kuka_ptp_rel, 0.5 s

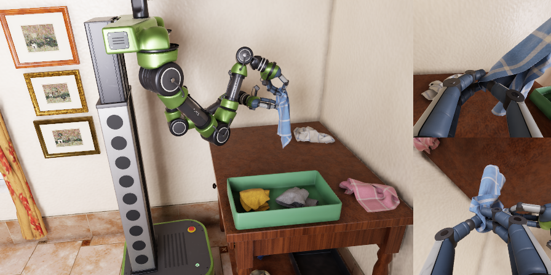R joints -33 34 120 -47 -98 -134, 604 -12 1104, 51 11 -85, -71 61 -35, 0, tips 0 -5 141, 12 5 144, -12 5 143. L joints 5 3 115 77 -73 39, 630 100 993, 90 -40 -15, -40 -91 8, 0, tips 0 3 145, 12 -3 147, -12 -2 146. Torso joints 529. Base. Camera 90 -1291 1542, 12 89 -43, 99 -15 -5

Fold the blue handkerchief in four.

R: PTP_REL {A1 2.11, A2 -3.66, A3 4.07, A4 6.23, A5 0.92, A6 -4.19}
L: PTP_REL {A1 -1.25, A2 0.13, A3 7.14, A4 -9.98, A5 -2.96, A6 16.23}
